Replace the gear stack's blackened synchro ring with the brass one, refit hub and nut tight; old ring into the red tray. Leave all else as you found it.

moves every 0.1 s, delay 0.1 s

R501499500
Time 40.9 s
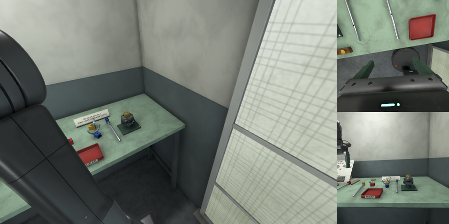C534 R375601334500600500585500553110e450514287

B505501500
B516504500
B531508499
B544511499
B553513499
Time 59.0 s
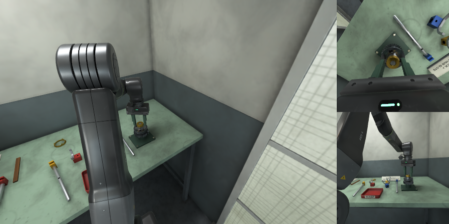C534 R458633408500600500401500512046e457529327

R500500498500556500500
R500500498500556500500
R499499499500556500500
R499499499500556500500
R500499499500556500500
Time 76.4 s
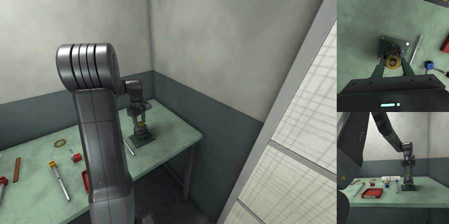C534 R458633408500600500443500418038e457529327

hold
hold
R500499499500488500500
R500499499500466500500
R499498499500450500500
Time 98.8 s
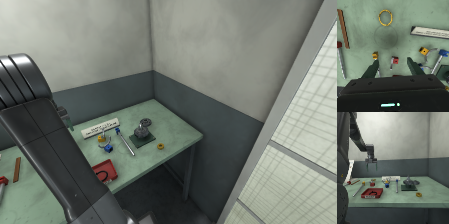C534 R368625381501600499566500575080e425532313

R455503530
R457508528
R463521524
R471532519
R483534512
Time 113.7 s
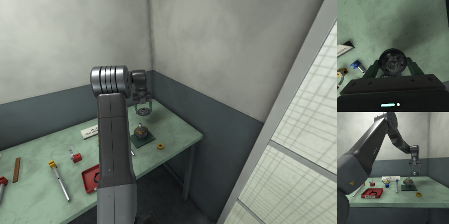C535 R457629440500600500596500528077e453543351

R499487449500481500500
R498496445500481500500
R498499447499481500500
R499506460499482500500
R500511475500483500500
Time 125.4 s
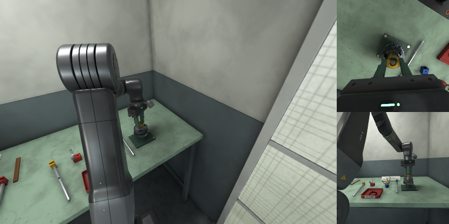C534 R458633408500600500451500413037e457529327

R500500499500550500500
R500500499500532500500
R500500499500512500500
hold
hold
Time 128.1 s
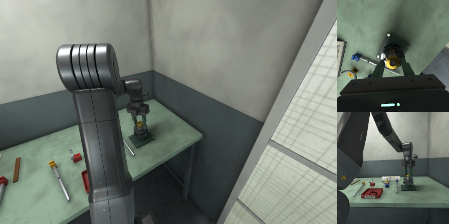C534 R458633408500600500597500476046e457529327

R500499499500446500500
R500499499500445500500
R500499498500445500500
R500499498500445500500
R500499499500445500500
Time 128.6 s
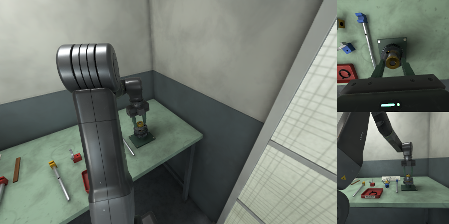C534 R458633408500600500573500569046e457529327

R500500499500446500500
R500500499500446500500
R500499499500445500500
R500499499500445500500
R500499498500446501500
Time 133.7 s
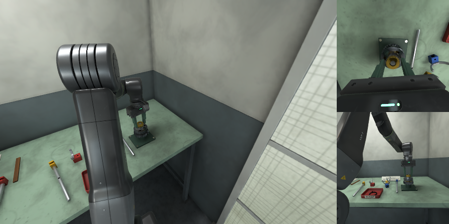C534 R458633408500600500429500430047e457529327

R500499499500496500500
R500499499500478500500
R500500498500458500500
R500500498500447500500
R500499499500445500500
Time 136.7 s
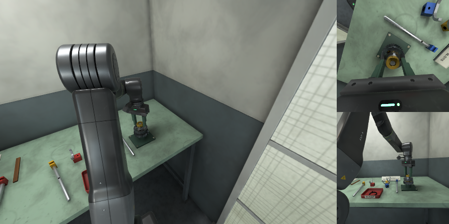C534 R458633408500600500404500529046e457529327

R500499499500500500460
R500499499500500500460
R500499499500500500460
hold
R500500499500501500460
hold
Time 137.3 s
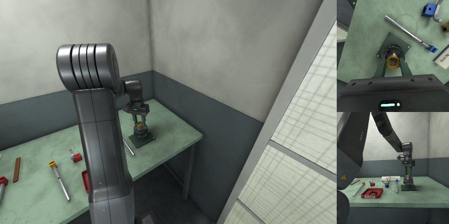C534 R458633408500600500404500528037e457529327

R500500499500504500500
R500500499500522500500
R500500499500542500500
R500500499500552500500
R500500499500554500500
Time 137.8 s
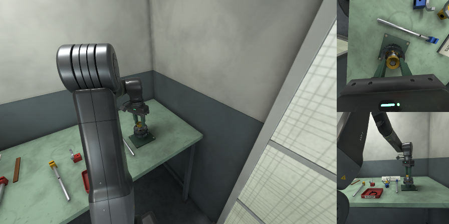C534 R458633408500600500418500557037e457529327

R500500499500555500500
R500500499500555500500
R500500499500555500500
R500500499500555500500
R500500499500555500500
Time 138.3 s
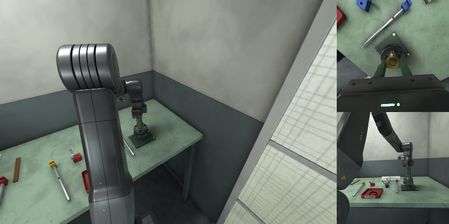C534 R458633408500600500503500600037e457529327

R500500499500555500500
R500500499500555500500
R500500499500554500500
R500500499500554500500
R500500499500555500500
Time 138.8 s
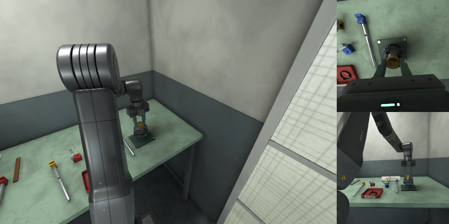C534 R458633408500600500586500551037e457529327

R500500499500555500500
R500500499500555500500
R500500499500555500500
R500500499500555500500
R500500499500554500500
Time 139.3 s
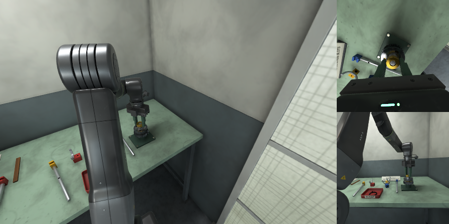C534 R458633408500600500589500455037e457529327

R500500499500554500500
R500500499499555500500
R500500499499555500500
R500500499500555500500
R500500499500555500500
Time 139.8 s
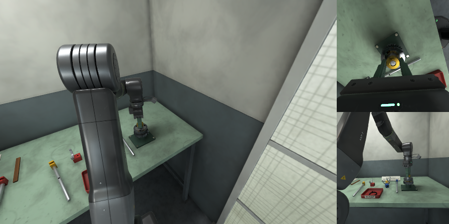C534 R458633408500600500510500400037e457529327

R500500499500555500500
R500500499500551500500
R500500499500532500500
R500500499500512500500
hold
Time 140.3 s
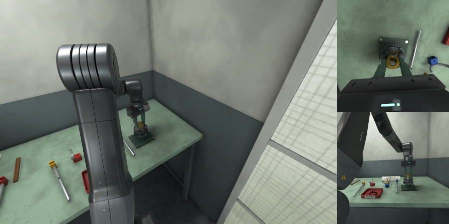C534 R458633408500600500430500428037e457529327

hold
R500500499500500500510
R500500499500500500509
hold
hold
R500499498500496500500
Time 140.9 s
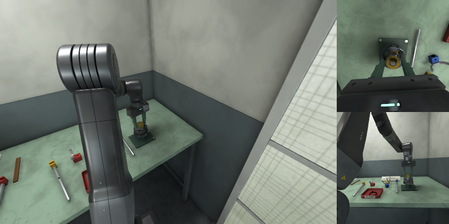C534 R458634408500600500429500430047e457529327

R500498498500478500500
R500499499500458500500
R500499499500448500500
R500499499500446500500
R500499499500445500500
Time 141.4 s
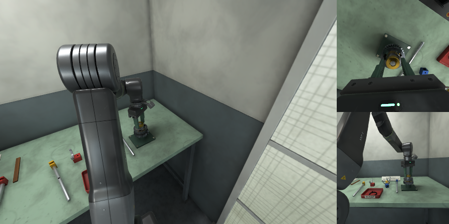C534 R458634408500600500472500404046e457529327

R500499499500445500500
R500499499500445500500
R500499498500445500500
R500499498500445500500
R500499499500446500500
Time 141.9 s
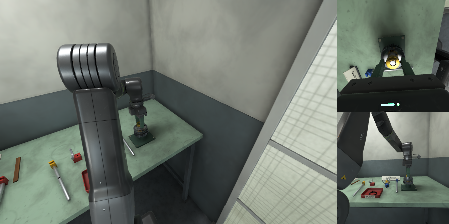C534 R458633408500600500566500425046e457529327

R500499499500446500500
R500500499500445500500
R500500499500445500500
R500499499500446500500
R500499498500446500500
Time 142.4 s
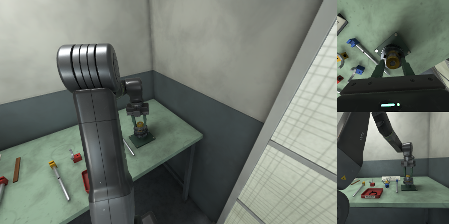C534 R458634408500600500599500516046e457529327

R500499498500445500500
R500499499500445500500
R500499499500445500500
R500499499500445500500
R500499499500446500500
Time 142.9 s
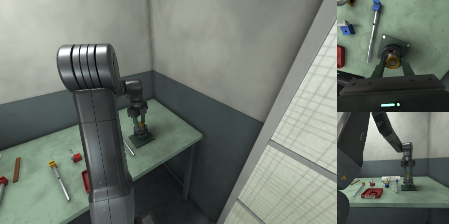C534 R458633408500600500540500592046e457529327

R500499499500446500500
R500500499500445500500
R500499499500445500500
R500499498500445501500
R500499498500446501500
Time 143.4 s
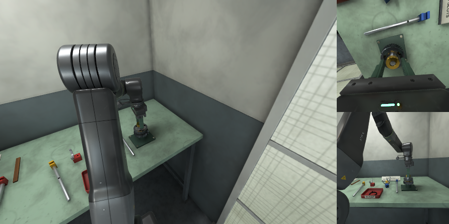C534 R458634408501600500444501583046e457529328

R500499499501449500500
R500499499501468500500
R500499499500488500500
hold
R500499499500500500460
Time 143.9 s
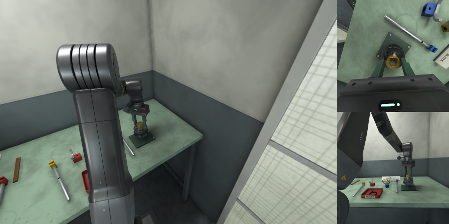C534 R458633408500600500404500529046e457529327

R499499498500500500460
R500499498500500500460
R500500499500500500460
R500499499500500500490
R500499499501500500490
R500499499501504500490
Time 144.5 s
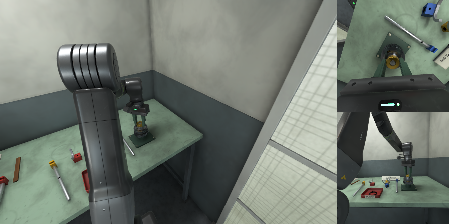C534 R458633408500600500404500528037e457529327

R500500499500522500500
R500500499500543500500
R500500499500553500500
R500500499500554500500
R500500499500554500500
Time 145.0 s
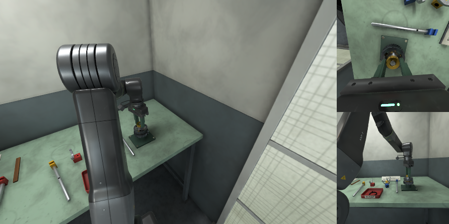C534 R458633408500600500431500572037e457529327

R500500499500555500500
R500500499500555500500
R500500499500555500500
R500500499500555500500
R500500499500555500500
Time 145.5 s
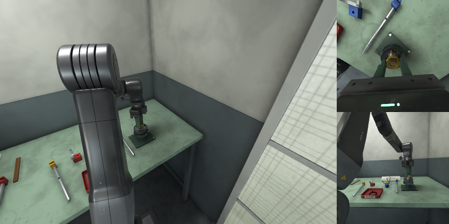C534 R458634408500600500523500597037e457529327

R500500499500555500500
R500500498500555500500
R500500498500554500500
R500500498500554500500
R500500498500555500500
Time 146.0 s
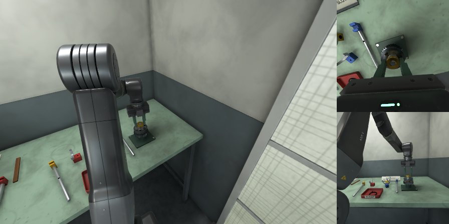C534 R458634408500600500594500533037e457529327

R500500498500555500500
R500500498500555500500
R500500498500555500500
R500500498500555500500
R500500498500554500500
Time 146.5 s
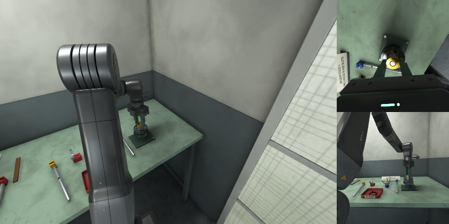C534 R458634408500600500578500438037e457529327

R500500498500554500500
R500500499500555500500
R499500499500555500500
R499500499500555500500
R499500499500555500500
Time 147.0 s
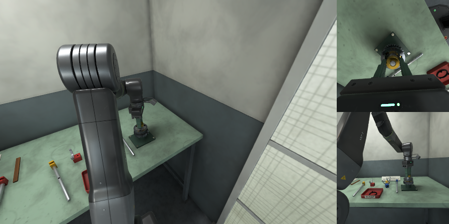C534 R458634408500600500490500401037e457529327

R500500499500551500500
R500499499500532500500
R500499499500512500500
hold
hold
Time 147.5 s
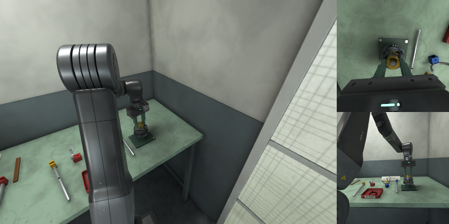C534 R458634408500600500429500430037e457529327

R499499499500500500510
R499499499500500500509
hold
hold
R500500499500496500500
R501500498500478500500
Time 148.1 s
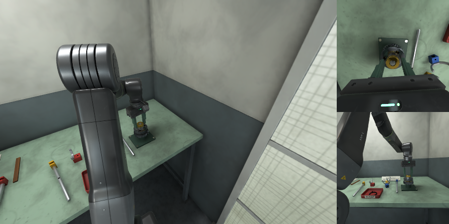C534 R458634408500600500429500430047e457529327

R501499498500458500500
R500499499500448500500
R500499499500446500500
R500499499500445500500
R500499499500445500500
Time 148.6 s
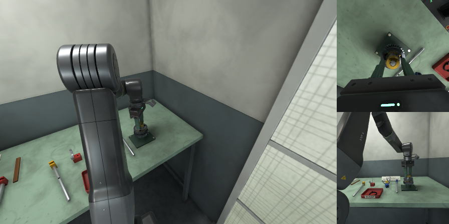C534 R458634408500600500492500400046e457529327

R500499499500445500500
R500499498500445500500
R500499498500445500500
R500499499500446500500
R500499499500446500500
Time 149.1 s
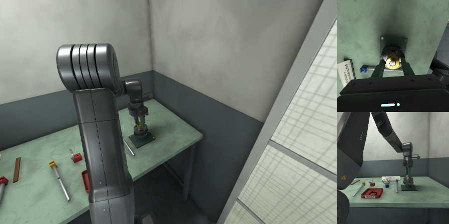C534 R458634408500600500580500440046e457529327

R500500499500445500500
R500500499500445500500
R500499499500446500500
R500499499500446500500
R500499498500445500500
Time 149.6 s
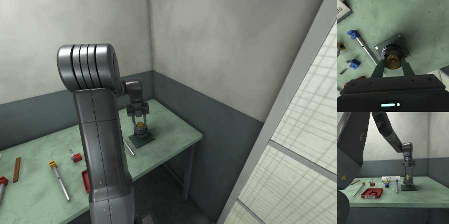C534 R458634408500600500594500535046e457529327

R500499498500445500500
R500499499500445500500
R500499499500445500500
R500499499500446500500
R500499499500446500500
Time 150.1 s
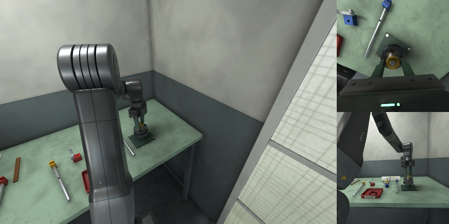C534 R458634408500600500521500598046e457529328

R500499499501445500500
R500499499501445500500
R500499498500445500500
R500500499500446500500
R500500499500449500500
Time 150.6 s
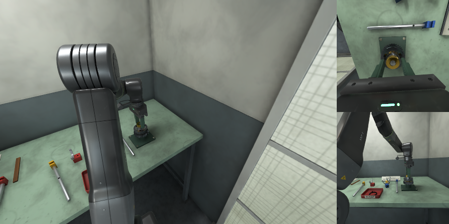C534 R458634408500600500429500570046e457529327

R500499499500468500500
R500499498500488500500
hold
R500499499500500500460
R500499499500500500460
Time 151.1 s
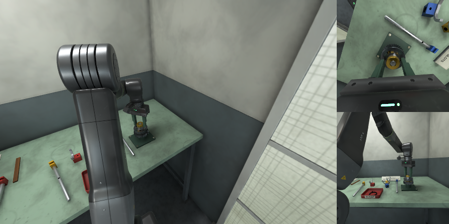C534 R458634408500600500404500528046e457529327

R500499499500500500460
hold
hold
R500499499500500500490
R500499499501504500490
R500499499501522500490
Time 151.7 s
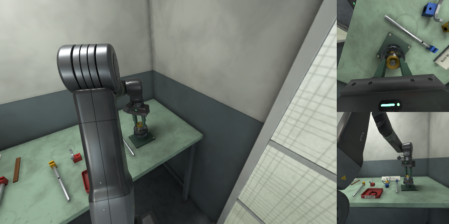C534 R458634408500600500404500528037e457529328

R500499498500542500500
R500499498500551500500
R500499499500553500500
R500499499500554500500
R500499499500554500500
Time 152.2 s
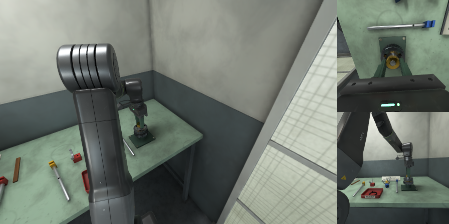C534 R458634408500600500445500583037e457529327

R500499499500553500500
R500499499500553500500
R500499499500554500500
R500499499500554500500
R500499499500554500500
